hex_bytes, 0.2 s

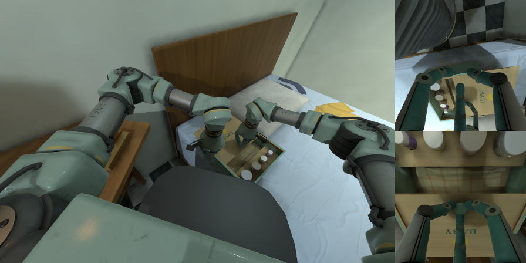R 239 583 402, 0 100 1, -99 0 -15, 20, tips 0 -18 146, 15 9 146, -16 9 147. L 54 489 282, 0 100 0, -85 0 52, 30, tips 0 23 147, 20 -12 147, -20 -11 147. Base. Camera 1208, 0 77 64, 100 0 0

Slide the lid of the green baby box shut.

9CC6F1808800800800F7480080C7EF7E07E87E980F7F47EE8007FB7FF800800800C8A800800800800800800800800800800800800
